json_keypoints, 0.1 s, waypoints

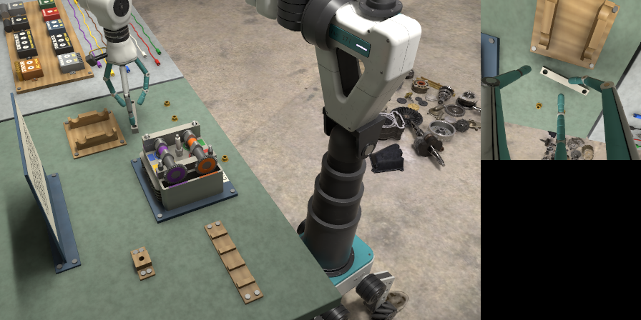R 426 -431 58, -1 1 -100, -40 -92 0, 71, tips 0 -76 199, 22 13 199, -21 13 199. Camera 760 571 777, -42 -60 -68, -82 57 0
{"arm": {"points": [427.1, -432.1, 177.8, 444.4, -389.6, 57.9, 408.3, -473.4, 57.7], "thumb": [0.0, -76.5, 199.5], "index": [21.7, 12.6, 199.4], "middle": [-21.1, 12.6, 199.3]}}

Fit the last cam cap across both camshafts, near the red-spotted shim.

{"arm": {"points": [427.3, -437.2, 165.5, 444.0, -394.4, 45.5, 410.0, -479.5, 45.5], "index": [22.3, 12.7, 198.9], "middle": [-21.0, 12.6, 199.3]}}
